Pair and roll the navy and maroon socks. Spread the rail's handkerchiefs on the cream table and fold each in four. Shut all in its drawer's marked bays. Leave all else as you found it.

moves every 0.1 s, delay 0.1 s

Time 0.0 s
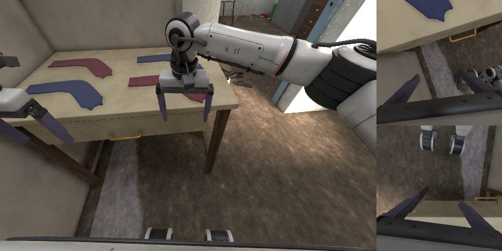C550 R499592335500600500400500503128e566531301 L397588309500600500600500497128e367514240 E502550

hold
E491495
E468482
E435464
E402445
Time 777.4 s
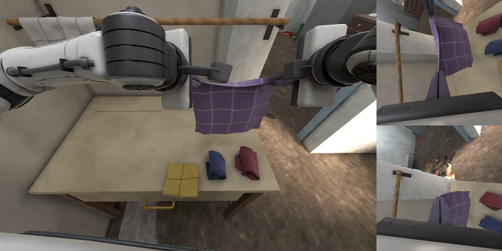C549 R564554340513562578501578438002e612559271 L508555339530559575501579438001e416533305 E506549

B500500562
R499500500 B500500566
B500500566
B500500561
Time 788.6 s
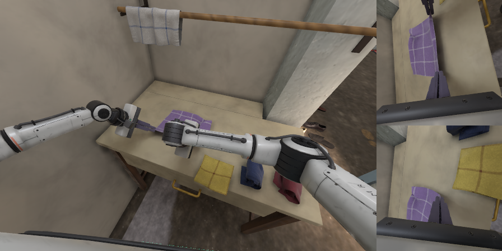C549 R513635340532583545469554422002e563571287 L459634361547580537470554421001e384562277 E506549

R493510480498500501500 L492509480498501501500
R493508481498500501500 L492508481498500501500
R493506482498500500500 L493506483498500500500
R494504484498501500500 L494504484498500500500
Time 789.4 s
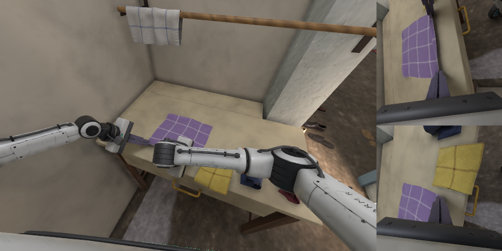C549 R507640325531586541468550420002e560576284 L453640345546582533469550419001e377559268 E506549

hold
hold
hold
hold
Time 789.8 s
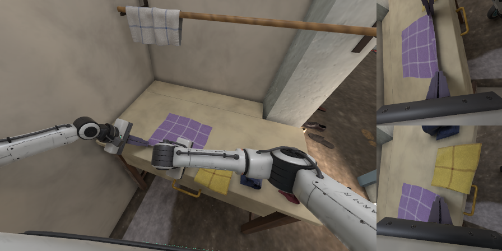C549 R506640324531586541468550420002e559577284 L452640345546582533469550419001e376559267 E506549

R501499500500500500510 L500500500501500500510
R501498499501500500516 L500499499501500500517
R500498498 L500498499501500500500
R500498498501500499524 L500498499501500500524
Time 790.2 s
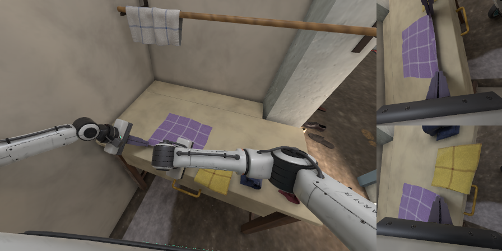C549 R507640324531585542468551420002e560577284 L453640344546582534469551420001e376559267 E506549

R500498498501500499500 L500498499501500500500
R499498499501499499500 L500498499501501500500
R500498499
R500499500501500500500
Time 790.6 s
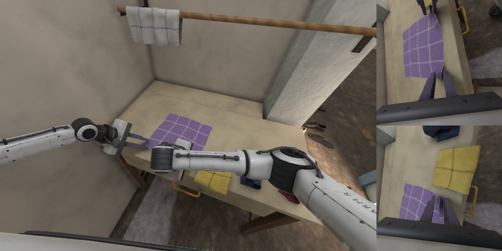C549 R507639323532584544470553420026e559577284 L452639344547581535468552421025e376558266 E506549

hold
hold
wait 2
R498500496499500500500 L500500497
R496500492 L498500495
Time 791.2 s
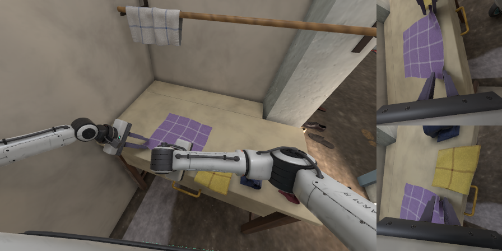C549 R507639323532584544470553421026e559577284 L452639344547581535468552421025e376558266 E506549

R496499491499500501500 L497500494500499500500
R496499490 L497499494499499500500
R497499490499500500500 L498498494
R496498491498500500500 L498497495499500500500
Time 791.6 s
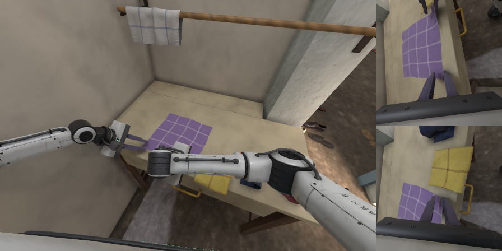C549 R505638319531585543469552420026e559577283 L451638341546582535469552420025e374557264 E506549

R497497492497500501500 L498496496498500501500
R497495493497500502503 L499494497497499502503
R498490495496500504500 L499489497496499503500
R499484496495499506508e511492505 L499485498495498505509
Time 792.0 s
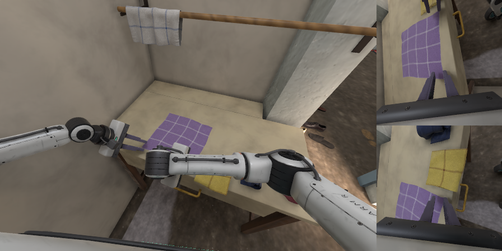C549 R503636315529587539468547418026e558578283 L451636339544584532469548418025e374556264 E506549

R501482500493498507500e515485509 L501483501493498507500
R502483505492498508517e518482510 L503484505491498509516
R508486517490498508500e522484508 L507486518490498510500
R513488529489499509505e524486505 L513488529490498511505e534502546
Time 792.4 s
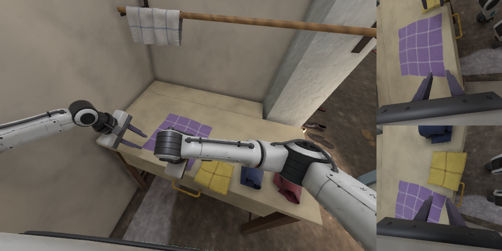C549 R504629317518594530466535413043e565573286 L451629341533591524466535413043e376555270 E506549

R515492533489499509500 L516492532490498511500
R515497532490499508500 L515496531491498511500
R514502528491499505500 L513501528493499511500
R512505526492500503500 L512505526495499510500
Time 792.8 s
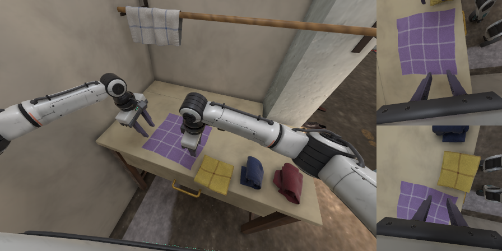C549 R510626330506599514464515408048e573568288 L458626355517598510465516408048e394556289 E506549

R510508523493500503500 L510508523495499509500
R508510520494500503500 L509510521496499508500
R507511518495500502500 L508511519497500507500
R506510515496500502500 L506510516497500506500
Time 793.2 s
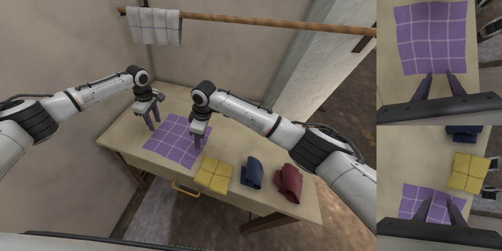C549 R515630340501600503464503407048e571565289 L463630364504600502464504407048e414555301 E506549

R504506508498500501500 L503506509
hold
R499499501 L499500500
hold
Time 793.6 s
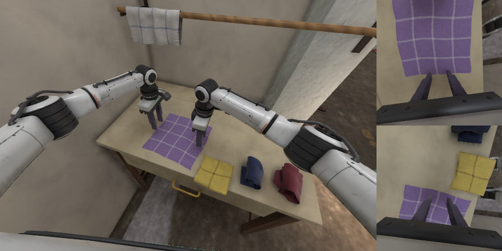C549 R516632343500600499464499407048e569565290 L464632368500600500464500407048e424555304 E506549

R500500500
R500501500 L500501501
R501504500500501500500 L500504501500501500500
R501508500500502500500 L501509501500502500500
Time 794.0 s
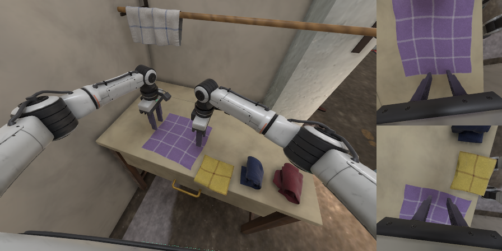C549 R516633343500600500464500407048e569565290 L464632368500600501464501407048e424555304 E506549

R501512500500503500500 L501512502500503500500
R500513500500504500500 L501513502500504500500
R500513500500505500500 L501513502500504500500
R501511501500505500500 L501512502500504500500
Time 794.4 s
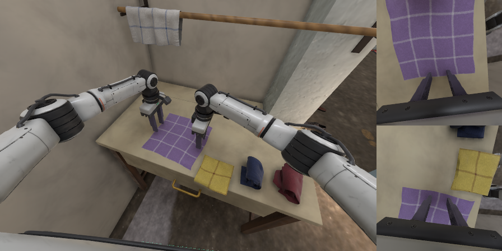C549 R516638343500600500459500409048e568567289 L464638369500600500459500409048e427557304 E506549

R501509501500504500500 L500510501500504500500
R500508500 L501508500500503500500
R500507500500501500500 L500506500
R500506500 L500505500
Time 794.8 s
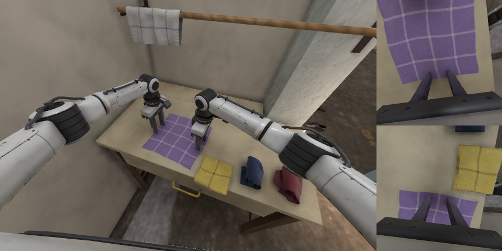C549 R516642344500600500454500411048e567568288 L465642369500600500455500411048e430559304 E506549

R500504500 L500505500
R500503500 L500504500
R500503500 L500503500
L500504500
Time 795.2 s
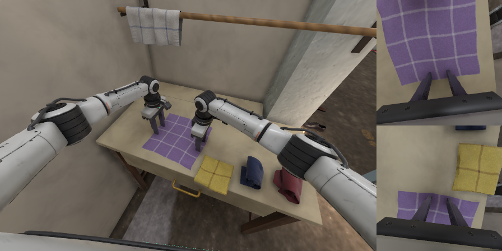C549 R516643344500600500454500411048e566569288 L464643369500600500455500411048e430560304 E506549

R500503500
hold
hold
R500504500500500500490 L500504500500500500490
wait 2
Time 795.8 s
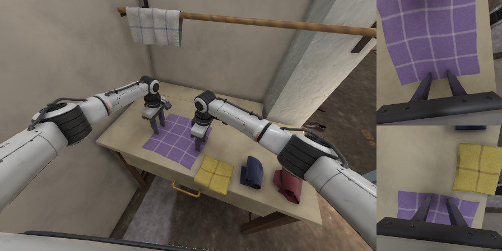C549 R516643344500600500454500411048e566569288 L464643369500600500455500411048e431560304 E506549

hold
hold
hold
R501504500500500500490 L500504500500500500490
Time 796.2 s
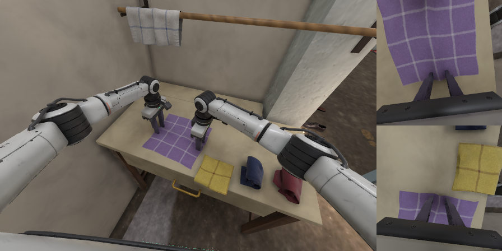C549 R516643344500600500454500411038e566569288 L464643369500600500455500411038e431560304 E506549

R501504500500500500490 L500504500500500500490
hold
hold
R501504500499500500490 L500504500500500500490
R501504500499500500490 L500504500500500500490
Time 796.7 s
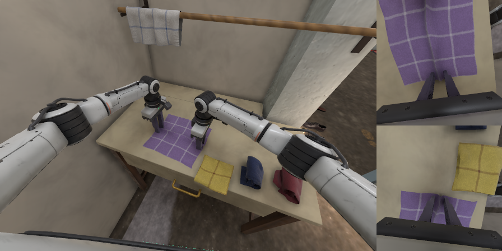C549 R516643344500600500454500411029e566569288 L465643369500600500455500411028e431560304 E506549

hold
hold
R501504500500500500491 L500504500499500500491
R501504500500500500491 L500504500499500500491
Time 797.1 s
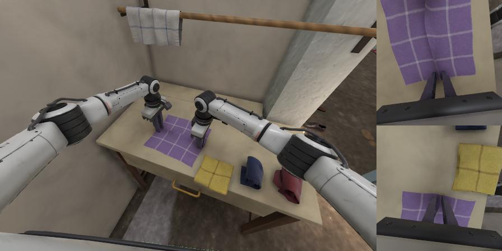C549 R516643344500600500454500411019e566569288 L465643369500600500455500411011e431560304 E506549

R501504500500500500491
hold
hold
hold
R501504500499501500495 L499504500500500500495
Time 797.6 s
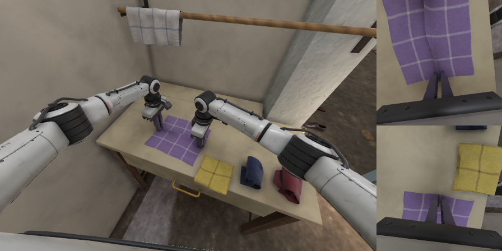C549 R516643344500600500454500411010e566569288 L465643370500600500455500411010e431560304 E506549

R501504500499501500495 L499504500500500500495
R501504500500500500495
hold
hold
